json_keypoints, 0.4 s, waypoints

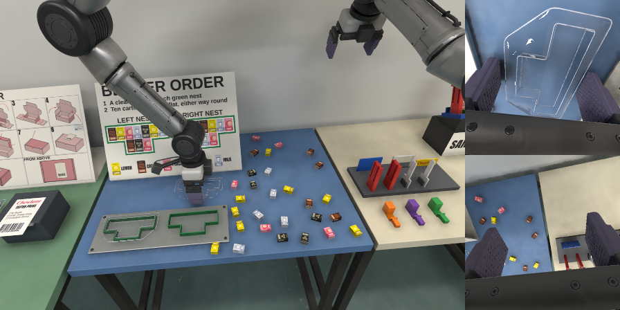R 269 -135 324, 37 0 -93, 0 -100 0, 94. L 99 311 17, 0 0 -100, 100 -7 0, 91. Base. Camera -456 207 576, 78 0 -63, -6 -100 -6
{"right": {"points": [224.0, -134.9, 434.8, 268.8, -78.2, 323.4, 268.9, -192.2, 323.7]}, "left": {"points": [99.1, 310.2, 137.3, 154.7, 306.7, 17.3, 43.7, 314.7, 17.2]}, "base": [0.0, 0.0, 0.000]}

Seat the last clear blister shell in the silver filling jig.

{"right": {"points": [224.1, -134.8, 434.8, 268.9, -78.0, 323.4, 269.0, -192.0, 323.7]}, "left": {"points": [99.2, 310.1, 137.2, 147.4, 307.2, 17.3, 51.3, 314.0, 17.2]}, "base": [0.0, -0.1, 0.000]}
